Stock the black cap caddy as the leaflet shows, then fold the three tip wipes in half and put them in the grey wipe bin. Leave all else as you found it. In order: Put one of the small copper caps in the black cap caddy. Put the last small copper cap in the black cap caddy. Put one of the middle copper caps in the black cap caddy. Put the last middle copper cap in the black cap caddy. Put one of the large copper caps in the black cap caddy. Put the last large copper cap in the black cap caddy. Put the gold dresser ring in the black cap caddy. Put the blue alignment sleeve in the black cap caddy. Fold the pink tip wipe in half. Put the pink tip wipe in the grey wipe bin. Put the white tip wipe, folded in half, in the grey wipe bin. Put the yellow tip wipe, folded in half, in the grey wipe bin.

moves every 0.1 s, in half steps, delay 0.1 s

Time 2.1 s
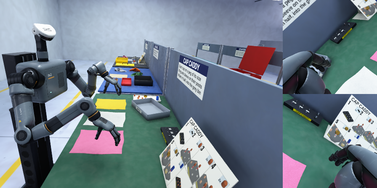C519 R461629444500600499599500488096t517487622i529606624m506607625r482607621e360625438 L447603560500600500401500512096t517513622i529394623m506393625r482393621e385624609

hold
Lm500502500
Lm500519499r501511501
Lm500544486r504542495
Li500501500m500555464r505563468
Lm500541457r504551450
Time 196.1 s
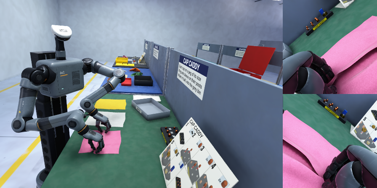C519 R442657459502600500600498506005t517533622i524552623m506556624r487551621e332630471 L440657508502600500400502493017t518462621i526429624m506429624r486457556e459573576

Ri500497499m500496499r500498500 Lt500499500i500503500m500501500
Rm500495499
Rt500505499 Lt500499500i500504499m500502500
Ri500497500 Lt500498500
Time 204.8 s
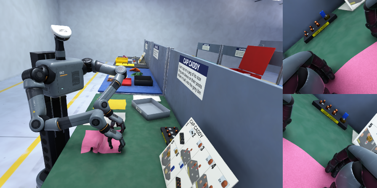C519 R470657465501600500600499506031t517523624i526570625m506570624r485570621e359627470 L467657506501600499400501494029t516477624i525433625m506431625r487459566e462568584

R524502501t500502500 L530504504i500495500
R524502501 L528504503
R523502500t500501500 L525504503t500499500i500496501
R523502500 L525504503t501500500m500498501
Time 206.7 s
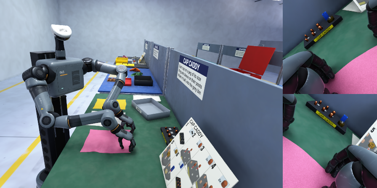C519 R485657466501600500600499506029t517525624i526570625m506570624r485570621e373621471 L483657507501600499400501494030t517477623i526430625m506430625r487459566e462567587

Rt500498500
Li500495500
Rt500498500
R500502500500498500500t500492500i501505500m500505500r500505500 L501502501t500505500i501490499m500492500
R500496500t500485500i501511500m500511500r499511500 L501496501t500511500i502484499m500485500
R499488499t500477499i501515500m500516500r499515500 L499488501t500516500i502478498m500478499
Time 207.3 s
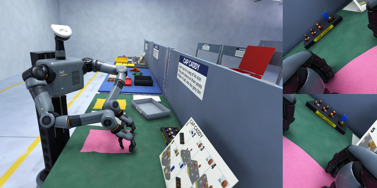C519 R485657466501600500600499507031t517523623i526571625m506571624r485571621e373621471 L483657508501600499400501493034t517477623i526426624m506429624r487459566e462567587

R493478499t500479499i502517500m500517500r498517500 L492478500501500501500t500518500i502484500m500479499
R480476497t500484500i502517500m500517500r499516500 L480478500t500518500i501488501m500485500
R466482494t500488500i502517500m500517500r498517500 L466484503t500516500i501490501m500487501
R459490493t500490499i501512499m500515500r499513500 L459490504t500515498i501491499m500489500
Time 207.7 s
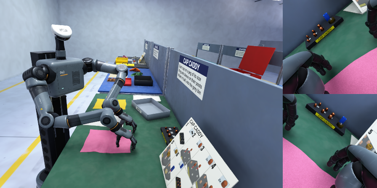C519 R483654466501600500600499507077t517498623i528591625m506591624r483591621e371621470 L481653508501600500400501493078t517498624i528403624m506403624r487459566e463565588

R458494492t500493499i501507499m500510500 L458492503m500493500e500494492
R456496493t500496499i500504499m500505500r499506500 L455496503
R455498492 L456496504
R455498492 L456498504
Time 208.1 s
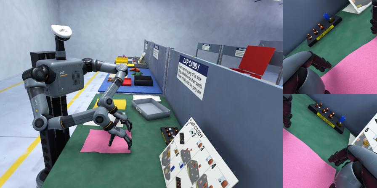C519 R474652464502600500600498507096t517488622i529603624m506606625r482605621e363625468 L472651509501600500400501493096t517512622i529398625m506393625r487459566e463564588

R456500493 L455502503
R458504492 L456504502
R458506492 L456504502
R459506493 L459506502e497504486
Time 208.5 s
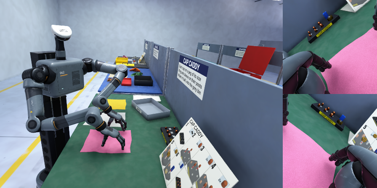C519 R464652462502600500600498507096t517487622i529606623m506607625r482607621e354627468 L462652509501600500400501493096t517513622i529398625m506393625r487459566e462566587

R465506493 L463508500
R473506496 L472506500
R482506496 L482504501
R490502499 L490502501
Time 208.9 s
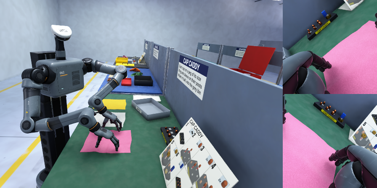C519 R456653461502600500600498507096t517487622i529606623m506607625r482607621e346628468 L454653509501600500400501493096t517513622i529398625m506393625r487459566e462567584

L497502500
R500500500
hold
hold
hold
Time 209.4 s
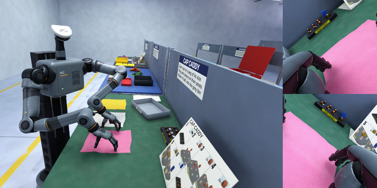C519 R455654460501600500600499507096t517487622i529606623m506607625r482607621e345628468 L453653509501600500400501493096t517513622i529398625m506393625r487459566e462568583

hold
R499498501
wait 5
R500502500 L500502500
R500504500
R500506500 L497506500
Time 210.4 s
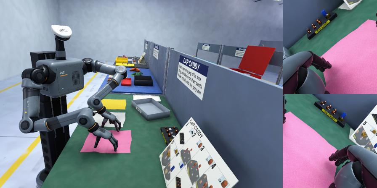C519 R455654461501600500600499507096t517487622i529606623m506607625r482607621e345628468 L453653509501600500400501493096t517513622i529398625m506393625r487459566e461568583

R500508500 L497510500
R500512500 L499512501501500499500
R500514500 L500512500
R500512500 L500512500
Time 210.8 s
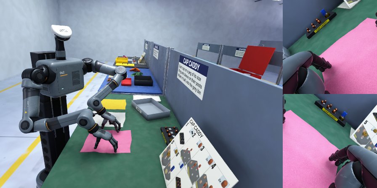C519 R455656461501600500600499507096t517487622i529606623m506607625r482607621e344629468 L453655509501600501400501493096t517513622i529398625m506393625r487459566e461569583

R500510500 L500510500
R499508501 L499506499
L497506500
R500504500
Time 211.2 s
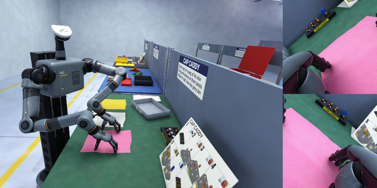C519 R455658461501600500600499507096t517487622i529606623m506607625r482607621e344629468 L453657509502600501400502493096t517513622i529398625m506393624r487459566e461571582

L500504500i500495498
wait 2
Rt501499500 Li500496499
Lt500501500
hold
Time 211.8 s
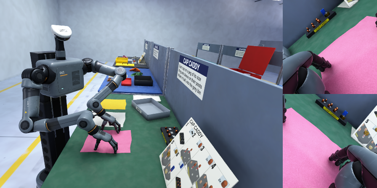C519 R455658461502600500600498507096t517487622i529606623m506607624r482607621e344629468 L453657509502600501400502493096t517513622i529395624m506393624r487459566e461571582

hold
Rt500505501i499491501m500495500r500495500 Lt500489502i500504501m500506500
Rt500510502i499485501m500489500r501489500 Li499510501m500511500
Rt500515502i499486501m500487500r501489500 Lt500489501i499514501m500513500
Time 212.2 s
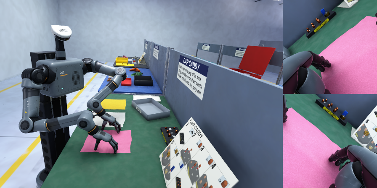C519 R455658461502600500600498507096t517488622i528600625m506606624r482604621e344629468 L453657509502600501400502493096t517511622i529397624m506394624r487459566e461571582

Rt500510501i500495500m500487500r501489500 Li499511500m500513501
Rt500508501i500498500m500494500r500496500 L500506500500500500500t500492501i500505500m500506501
Rt500508501i500499500m500494501r500496500 Lt500498501i500502500m500506501
Ri500498500m500498500r501494500
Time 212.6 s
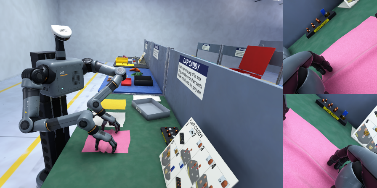C519 R455658461501600500600499507081t516496623i528591625m506595624r483593621e344629468 L453657509502600501400502493081t516503623i528409625m506403624r487459566e461571582

Rt501515501i500494500m500496500 Lm500505500
Rt501521501i499490500m500494500 Lm500505500
Rt501524500i499489500m500493500r500498500 Lt501500500
Rt501519500m500493500r500496500 Lt501498500i500501500m500501500
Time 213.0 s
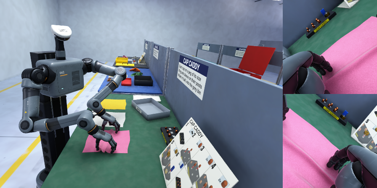C519 R454657461501600500600499507067t516504624i527583625m506591624r484587621e344629468 L453657509502600500400502493079t516503624i528410625m506406624r487459566e461571582

Rt501512500i500497500m500495500r501494500 Lt501490501i500506500m500504500r500500499
Rt501508499i500498500m500495500r501492500 Lt501482501i499509500m500509500r500500497
Rt501506499i500499500 Lt501478501i499510500m500512500
Rt501505500r500495500 Lt501479500i499508500m500511499r500500497
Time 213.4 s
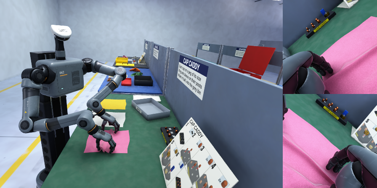C519 R454657461501600500600499507054t516511624i526577625m506584624r485580621e344629468 L452657509501600500400502493069t516499624i527416625m506409624r487459565e461571582

Rm500498500r500496500 Lt501484500i500506500r500500497
Rm500498500 L508508503t501489500i500503500m500503500
Rt501503500 Lt501492499r500500497
Lt501494500
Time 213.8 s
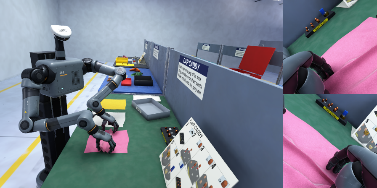C519 R454657461501600500600499507053t516510624i526577625m506582624r485575621e344629468 L452657509501600500400501494056t516492624i526423625m506418624r487459561e461571582

Lt501496500r500499498
Rt500503500 Lt501496500
Rt501507500i500498500m500499500 Lt501492500i500502500m500502500r500500501
Rt501514499i500495499m500497500 Lt501484498i500505499m500505499r500500501
Rt502521497i499491498m500495499r500499500 Lt502477498i499508499m500508499r500499500
Rt502523496i499491498m500494499 Lt502477497i499509499m500508499r500499498
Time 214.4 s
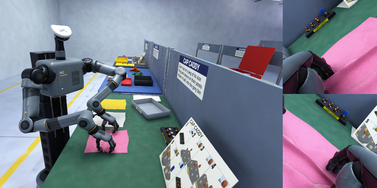C519 R454657461501600500600499507051t516511624i526575625m506580624r485575621e344629468 L452657509501600500400501494052t516491624i526425624m506420624r487459560e461571582

Rt502520496i499492499m500493499r500496500 Lt502479497i499509499m500508499
Rt501510499m500494500r501494500 Li499507499m500507499r500499498
Rt500500501r501494500 Lt501492499i500504500m500504500r500499498
Rt499495502i500500501r500494500 Lt501497500m500502501
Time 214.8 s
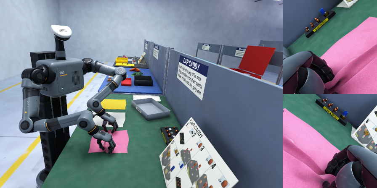C519 R455658461502600500600499507019t518534620i525565623m506574623r485571621e344629468 L452657509501600500400501493024t517474622i525436623m506431623r487458558e461571582

Rm500496500r500495500 Lt500499500
Rt499495501 Lt500500501i500500501r500501501
Rt499495502 Lt500501501m500500501r500501502
Rt499495502i500501501r500499500 Lr500501503
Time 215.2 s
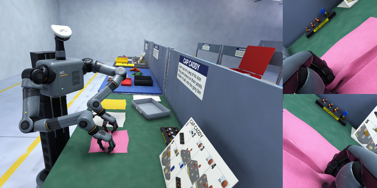C519 R455658461502600500600498507021t518531622i525565624m506571624r486565621e344629468 L453657509501600500400501493022t517474622i525438624m506433623r486457557e461571582

Rr500499500 Lm500501500r500501504
Rr500498500 Li500501500m500501500r500501504
Ri500499500m500498501r500498500 Lr500501503
Rt500499500i500497499m500497500 Lt500496500i500502500m500502500r500501502
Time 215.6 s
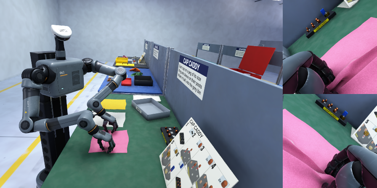C519 R455658461502600500600498507020t518531622i525566625m506569624r486563621e344629468 L453657509501600500400501493022t517474623i525438624m506433624r487459561e461571582

Rt500506498i499493498m500495499r500498500 Lt501489498i500505499m500506499r500500501
Rt501513496i499490497m500494498 Lt502482495i499509497m500509497r500499498
Rt501514496i499492498m500495499 Lt502481494i499509497m500509497r500500497
Ri500494498m500496499 Lr500500497
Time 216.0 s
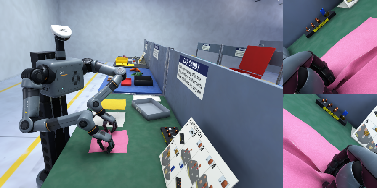C519 R454658461501600500600499507010t518536621i525559623m506565623r486561621e344629468 L452657509501600500400501493012t517469622i524443623m506438623r487459562e461571582

Ri500495499m500496500r500498500 Lr500500497
Rt501506498 Lt500490497i500506498m500503499
Rt501507498i499494499r500497500 Lr500499498
Rt501508497i499493498m500496499 Lm500504499
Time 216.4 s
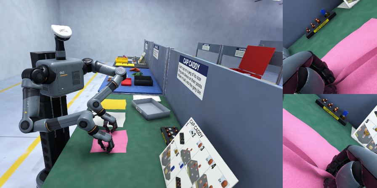C519 R455658461502600500600498507003t518540620i524557623m506562623r486559621e344629468 L453657509502600500400502493002t518462620i524445623m506442622r487459558e461571582

Rt501509497r500498499 Lt500490497i499507498m500505499r500499499
Ri499492498m500495499r500498499 Lr500499499
hold
Rt501510497 Lt500489497i499508498m500506499
Rt501511496i499491497m500496499r500498500
R500502500m500496499 L497506503t500488496i499509498m500506498
R500498500m500495499 L497504503t501487495i499509497m500507497
R500492500501502501500t501512496 L497496503500500503500
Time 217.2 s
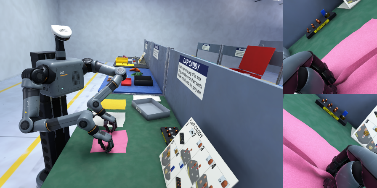C519 R455658461502600500600498507002t518540621i524557624m506560624r487555621e344629468 L453657509502600500400502493001t518462622i524446624m506443623r486457557e461570582

R500482500r500499500 L497486503t501486495i499510496e503484503
R500472500i499490497 L499476501m500506498
R500468500499500501500t501513495i499489496m500495498r500498500 L500470500500500503500
R500468500e513498499 L500470500
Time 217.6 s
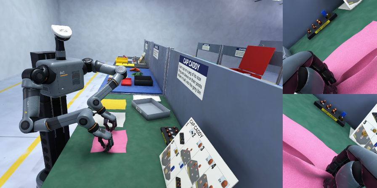C519 R455653461501600500600499506002t518540621i524557624m506559624r487554621e345628468 L453653509501600500400501493000t518462622i524446624m506445623r486457557e461568583

R500472500 L501474501t501485495
R500478500501500501500 L501480501
R500486500 L500486500m500506498
R500492500 L499492499i499511496m500506497
